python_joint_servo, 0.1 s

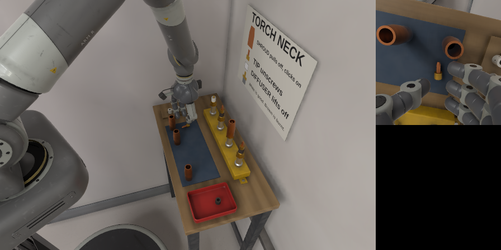R joints 7 53 19 101 -41 37 -48, 598 70 930, -1 -1 -100, 35 94 -2, 23, tips 0 -24 176, 30 22 178, 0 22 178, -30 22 178. Torso joints 936. Base. Camera 126 -442 1611, 47 50 -73, 71 -71 -3
arm.servo_j([0.128, 0.924, 0.335, 1.761, -0.708, 0.654, -0.830])
arm.gripper.move(0.023)
arm.move_thumb(0.000, -0.024, 0.176)
arm.move_index(0.030, 0.022, 0.178)
arm.move_middle(0.000, 0.022, 0.178)
arm.move_ring(-0.030, 0.022, 0.178)
torso.move(0.936)
base.move(0.000, 0.000, 0.000)

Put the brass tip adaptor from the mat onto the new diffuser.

arm.servo_j([0.101, 0.954, 0.313, 1.748, -0.725, 0.643, -0.816])
arm.gripper.move(0.022)
arm.move_middle(0.000, 0.022, 0.177)
